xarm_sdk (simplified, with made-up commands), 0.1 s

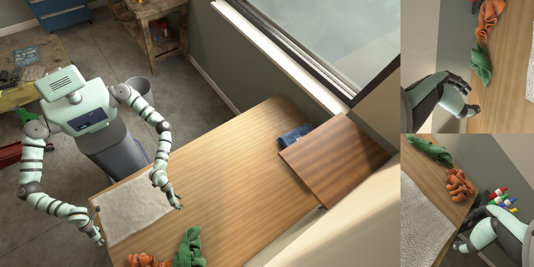R 648 -213 100, 0 0 -100, 100 -2 0, 44, tips 12 11 104, 18 67 105, 3 68 105. L 725 216 137, 35 48 -80, -91 36 -18, 33, tips 13 -16 104, 18 -62 105, 4 -62 105. Base. Camera 963 156 1342, -39 28 -88, 54 84 3
right.set_servo_cartesian([648.4, -212.5, 100.3, -179.9, -0.2, 88.8])
right.set_gripper_position(462)
right.move_thumb(12.5, 11.1, 104.2)
right.move_index(17.8, 67.2, 105.2)
right.move_middle(3.4, 67.8, 105.1)
left.set_servo_cartesian([725.1, 215.8, 137.1, -167.4, 34.5, -104.4])
left.set_gripper_position(347)
left.move_thumb(12.8, -16.4, 104.5)
left.move_index(17.6, -62.0, 104.8)
left.move_middle(3.5, -61.7, 104.9)
base.move(0.0, 0.0, 0.0)

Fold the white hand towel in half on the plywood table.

right.set_servo_cartesian([648.4, -212.6, 100.4, -179.9, -0.2, 88.8])
right.set_gripper_position(464)
right.move_thumb(12.6, 10.9, 104.2)
right.move_index(17.8, 67.4, 105.2)
right.move_middle(3.5, 67.9, 105.1)
left.set_servo_cartesian([693.0, 194.9, 113.2, -172.6, 14.8, -97.5])
left.move_thumb(12.7, -16.0, 104.4)
left.move_index(17.7, -62.2, 104.9)
left.move_middle(3.7, -62.2, 105.4)
base.move(0.0, -0.1, 0.0)
